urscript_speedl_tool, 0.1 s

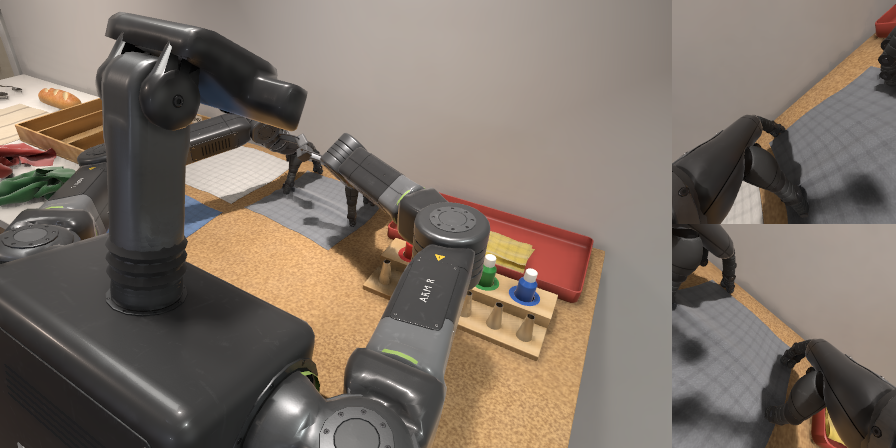R 73 561 884, 5 99 9, 47 -10 87, 69, tips 15 5 125, 23 89 125, 6 89 125, -10 40 66, -22 39 59. L -65 563 1027, 6 99 8, -59 10 -80, 96, tips 15 15 121, 24 -104 125, 7 -106 126, -10 -40 66, -22 -40 59. Base. Camera 1380, 2 56 83, 100 -3 0

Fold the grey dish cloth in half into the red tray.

speedl(in_tool([-0.001, 0.018, 0.003, 0.00, 0.00, 0.00]), a=5) # right
rq_move(72) # right
set_thumb([0.000, 0.000, 0.000]) # right
set_index([0.000, 0.000, 0.000]) # right
set_middle([0.000, 0.000, 0.000]) # right
set_ring([0.000, 0.000, 0.000]) # right
set_little([0.000, 0.000, 0.000]) # right
speedl(in_tool([0.000, 0.000, 0.000, 0.00, 0.00, 0.00]), a=5) # left
rq_move(0) # left
set_thumb([0.000, 0.000, 0.000]) # left
set_index([0.000, 0.000, 0.000]) # left
set_middle([0.000, 0.000, 0.000]) # left
set_ring([0.000, 0.000, 0.000]) # left
set_little([0.000, 0.000, 0.000]) # left
set_base([0.000, 0.000, 0.00])
